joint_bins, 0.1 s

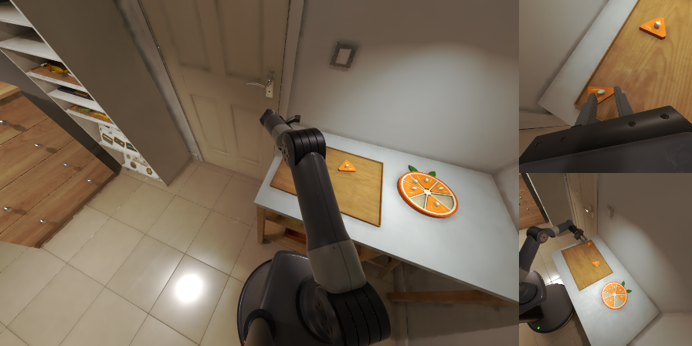R joints -35 74 35 -48 75 -79, 689 249 77, 44 -57 -70, -78 -62 2, 33. Torso joints 484. Base. Camera 9 183 699, 54 22 -81, 38 -92 0

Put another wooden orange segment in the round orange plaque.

128 133 120 128 130 126 76 128 128 128 128
